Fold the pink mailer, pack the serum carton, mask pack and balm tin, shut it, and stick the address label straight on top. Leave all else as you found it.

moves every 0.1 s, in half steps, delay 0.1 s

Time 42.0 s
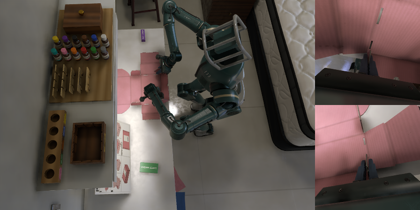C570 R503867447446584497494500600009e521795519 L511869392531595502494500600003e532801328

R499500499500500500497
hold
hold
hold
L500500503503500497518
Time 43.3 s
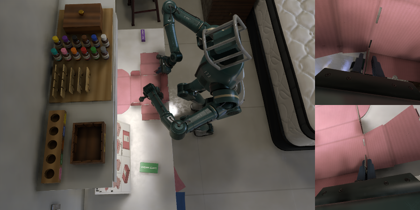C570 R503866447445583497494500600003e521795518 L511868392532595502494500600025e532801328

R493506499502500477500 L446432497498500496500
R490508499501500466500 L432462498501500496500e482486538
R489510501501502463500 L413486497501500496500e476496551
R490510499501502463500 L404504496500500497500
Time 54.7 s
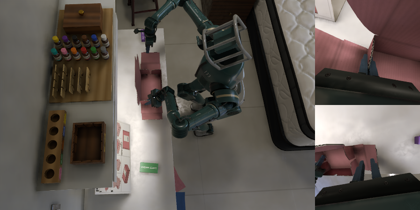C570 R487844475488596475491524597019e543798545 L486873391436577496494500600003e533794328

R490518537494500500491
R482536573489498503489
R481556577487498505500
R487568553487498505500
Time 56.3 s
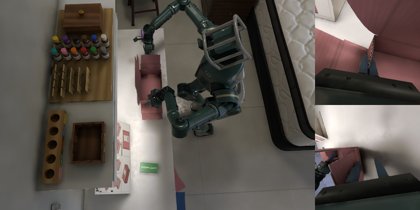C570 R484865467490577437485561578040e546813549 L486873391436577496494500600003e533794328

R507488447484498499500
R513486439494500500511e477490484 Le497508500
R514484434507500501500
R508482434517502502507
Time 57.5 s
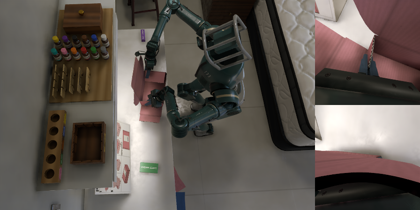C570 R485861440481589459485539591061e526797528 L486873390436577494493502600003e533794329

R499522507535512515500
R500522506535512515492 L497504503503502506505
R499522510535512515494
R501520511533512514497
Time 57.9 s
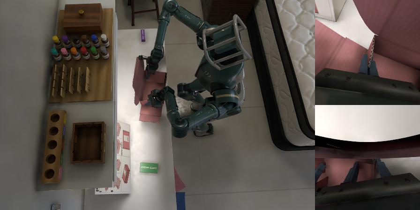C570 R485865441466593488491510599046e521790517 L486873390436577495494502600003e533794329

R501518517533514511497
R501512520530514511478
R499508518519510512500
R498504517508504510468
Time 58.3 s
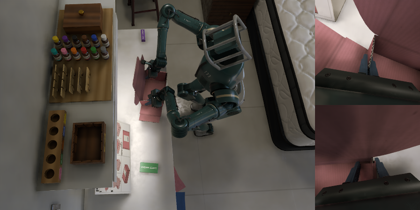C570 R485868443457589512500487599039e518787504 L486873391436577495494501600003e533794329

R498504511495498506500
R496506507487494505490
R496508504486492504491e510504531
R496508504489492501492
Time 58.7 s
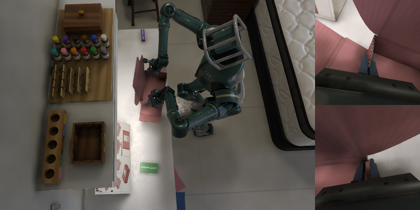C570 R485868445452587507499492600016e519788508 L486873391436576495494501600003e533794329

R497508506487490499493
R500506506486490498494
R502506504491492498494
R504506501494492497494
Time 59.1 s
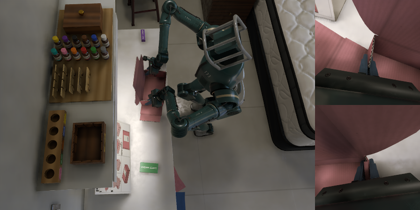C570 R484868446450587497496501600013e521789514 L486873391436576495494501600003e532794329

hold
hold
hold
hold
R503506500494492497521
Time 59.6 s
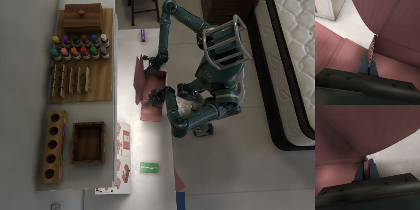C570 R484868446450587497496501600013e521789515 L487873391436576495494501600003e532794329

hold
hold
R501502499499496499500
R501502496511504497510
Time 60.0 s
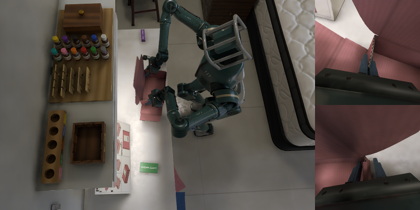C570 R484869446451587494493503600034e522789516 L486873391436577496495501600003e533794329

R504500490534516493500
R504496490538518494478
R501498499521510500500
R498500509500502506464
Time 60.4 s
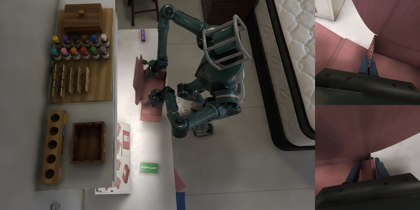C570 R485869444455588515502484599039e518787504 L486873391436577496494500600003e533794329

R497502506489494506500
R499504501485490502490
R500506500483490501490 L494504497
R499504501484490499491
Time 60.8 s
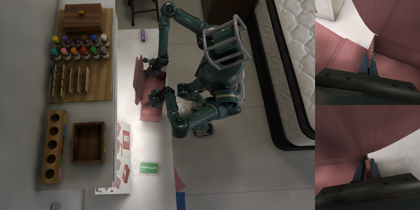C570 R485869446451587505498493600018e519787508 L486873391436577496494501600003e533794328

R499502504484490499492
R500502503489492498494
R501502501493492499493 L494504497502500504500
R504502498494492497494
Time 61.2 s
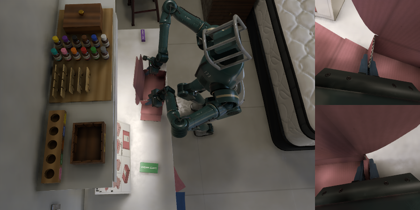C570 R484869446451587497496501600013e521789515 L487873391436577496494501600003e533794329

hold
hold
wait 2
R503510500500494500508
R501518501506498503500
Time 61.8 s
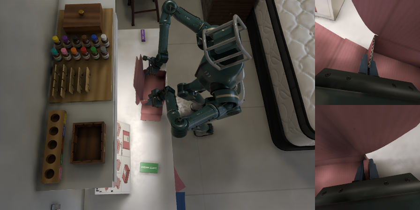C570 R484869446451587499497500600012e521789514 L487873391436577496494501600003e532794329

R500526503507500501508
R501534501
R501536501
R501538501
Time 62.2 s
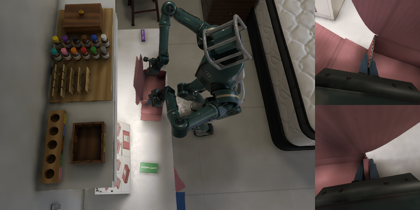C570 R484870447449586501497496600012e519790512 L487873391436577496494501600003e533794329

R500538503
R500540503e492514490
R499538501e492514490
hold
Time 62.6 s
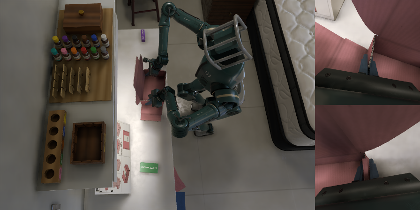C570 R485873446451587501497497600012e519791512 L487873391436577496494501600003e532794329

hold
R497534503
hold
hold
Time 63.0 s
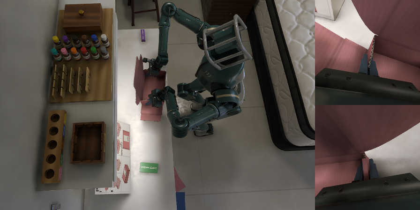C570 R485873446452588501497497600012e519791512 L487873391436577496494501600003e532795329

R497518500499496504490 L491502495502500504490
R497504497496496504500 L491502495502500504515
R497500497495494506500
hold
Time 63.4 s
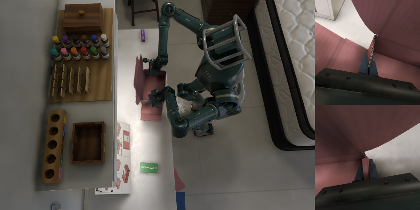C570 R485873447452588502497497600011e519790511 L487873391436577496494501600003e533795329

hold
L501502499
L521476500
L543446501
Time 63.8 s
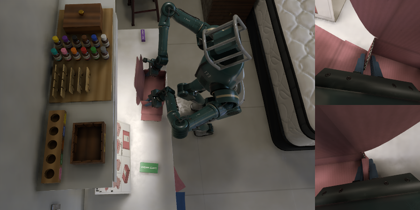C570 R485873446452588501497497600010e519790512 L486873391435576497494500600018e533794328

L550428499500500500500e529452483
L546430494501500496500e536450478
L531442477505502486500e553462456
L516456458509504476500
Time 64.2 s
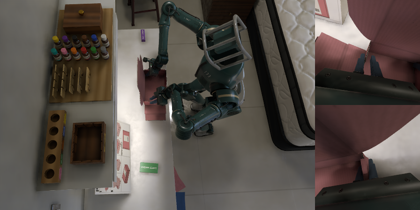C570 R485873446451587498495499600009e520791513 L494862391435576497494499600018e539786324

L501468442514506467500
L493474434517508461500
L488476430519508458500
L488474430519508458500
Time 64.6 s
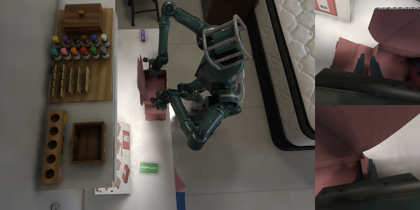C570 R485873446451587498495499600009e520791513 L497852379454588506497491600018e554786310

L490472431521508459500
L491476435518508462500
L495484461512506475500
L499496486
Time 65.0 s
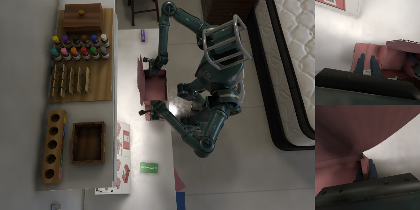C570 R485873446451587498495499600009e520791513 L494846365481596522497477597018e562791303

L500500500
hold
L500504494500500500492
L507518463504502504500e532516480
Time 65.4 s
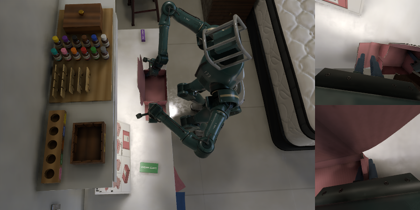C570 R485873446451587498495499600009e520791513 L494846363485596524497476597018e562791303

L512536430509506505495e558536463
R497502500 L512552427512506505500
L509568449513504504500
L502584480513504504500
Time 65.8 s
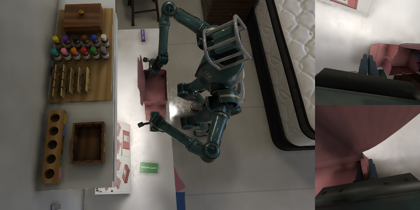C570 R485873446451587498495499600009e520791513 L496852352483594529501470596005e570798298

L499588507513502501500
L498562541514502499500
L498530568517502502507e472504510
L497508575520504502500e476500508
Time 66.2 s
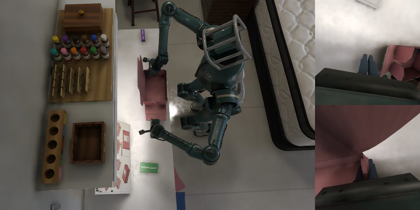C570 R485873446452587498495499600009e520791513 L497869352483591539504461592005e571804296

L498502568523504502516e479502508
L498492552524504500500
L499482540524504500516
L497478533524504500500
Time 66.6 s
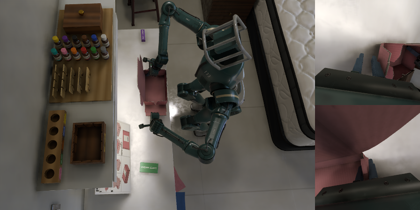C570 R485873446451587498495499600009e520791513 L496869366484583553506447585024e567805298

L497480533523504502515
L496484537523504502500
L498486544521504500513
L503486554514504499500
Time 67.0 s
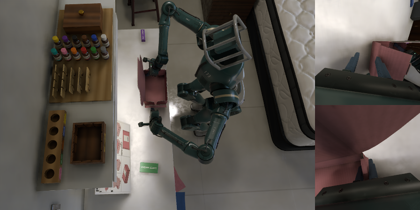C570 R485873446451587498495499600009e520791513 L496865374485573567509434574048e566807298

L509486562506502500511
L507484566494498500500e466472520
L503482568484496499506
L501488571476496500500
